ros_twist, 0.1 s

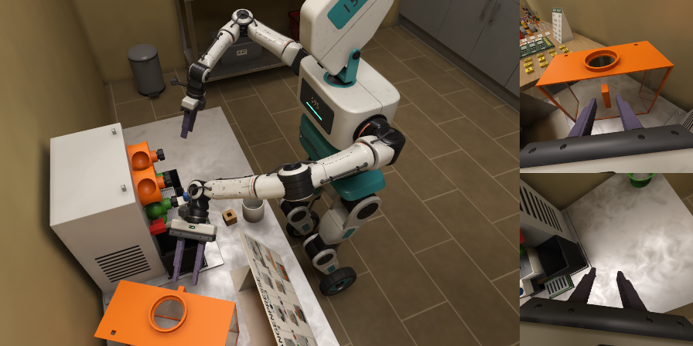R 522 -325 219, 34 5 -94, -58 -77 -25, 50. L 700 279 211, 46 67 -58, 82 -57 0, 46. Base. Camera 684 778 1190, -27 -60 -75, -92 40 0

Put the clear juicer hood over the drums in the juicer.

right_twist: {linear: {x: 0.000, y: 0.000, z: 0.000}, angular: {x: 0.00, y: 0.00, z: 0.00}}
right_gripper: {position: 0.050}
left_twist: {linear: {x: 0.047, y: 0.070, z: -0.063}, angular: {x: 0.00, y: 0.02, z: 0.04}}
left_gripper: {position: 0.046}
cmd_vel: {linear: {x: 0.000, y: 0.000}, angular: {z: 0.00}}
